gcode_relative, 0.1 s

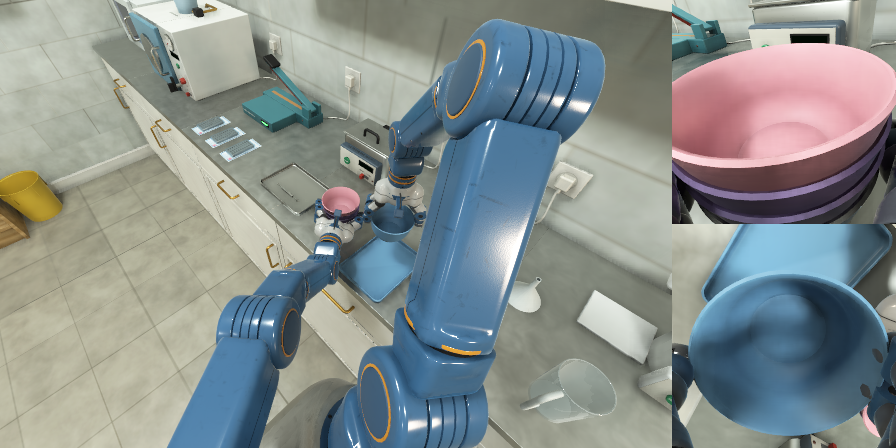R 307 -496 170, 0 0 -100, 82 58 0, 100, tips 0 -62 117, 15 61 118, -15 60 117. L 473 -473 64, 57 -81 -12, -82 -56 -8, 103, tips 0 63 117, 15 -65 119, -15 -61 118. Camera 37 -53 720, 48 -44 -76, -68 -73 0

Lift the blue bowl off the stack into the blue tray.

T1 G91 G1 X-3.6 Y0.0 Z-19.1 A-0.1 B-0.2 C0.5 S84.8
T2 G91 G1 X0.0 Y0.0 Z0.0 A0.0 B0.0 C0.0 S88.5
